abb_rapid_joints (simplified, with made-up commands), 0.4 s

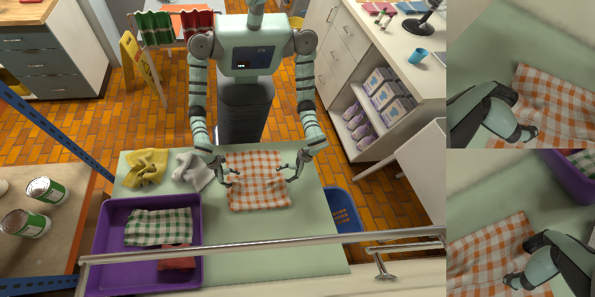R joints 42 12 3 83 71 -105 107, 597 -115 895, -2 88 -47, 67 -34 -66, 36, tips 13 15 105, 18 64 106, 3 64 105. L joints 43 13 -5 84 71 -100 112, 593 82 893, -2 -88 -47, -66 -34 67, 38, tips 13 -14 105, 18 -65 105, 3 -65 105. Torso joints 241. Base. Camera 920 -202 1716, -50 5 -86, 7 100 1
T_ROB_R: MoveAbsJ [42.4,12.0,3.1,82.8,71.4,-104.5,107.4], v10, fine, tool0;
T_ROB_R: g_MoveTo 36.3;
T_ROB_R: Set_thumb [12.6,15.0,105.0];
T_ROB_R: Set_index [18.1,64.1,105.5];
T_ROB_R: Set_middle [3.3,63.9,105.4];
T_ROB_L: MoveAbsJ [42.8,13.5,-4.6,83.5,71.1,-99.6,111.9], v10, fine, tool0;
T_ROB_L: g_MoveTo 38.3;
T_ROB_L: Set_thumb [12.6,-14.3,104.5];
T_ROB_L: Set_index [17.5,-65.0,105.0];
T_ROB_L: Set_middle [3.2,-65.3,105.1];
Set_torso [240.9];
Set_base [0.0,0.0,0.0];

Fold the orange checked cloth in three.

T_ROB_R: MoveAbsJ [42.3,12.0,3.0,83.5,71.7,-105.1,108.2], v10, fine, tool0;
T_ROB_R: g_MoveTo 45.1;
T_ROB_R: Set_thumb [12.6,12.3,105.0];
T_ROB_R: Set_index [18.1,67.2,105.5];
T_ROB_R: Set_middle [3.3,67.1,105.5];
T_ROB_L: MoveAbsJ [42.7,13.6,-4.7,84.4,71.4,-100.3,112.7], v10, fine, tool0;
T_ROB_L: g_MoveTo 48.7;
T_ROB_L: Set_thumb [12.5,-9.7,104.5];
T_ROB_L: Set_index [17.5,-68.8,105.1];
T_ROB_L: Set_middle [3.2,-68.7,105.1];
Set_base [-0.1,0.0,0.0];
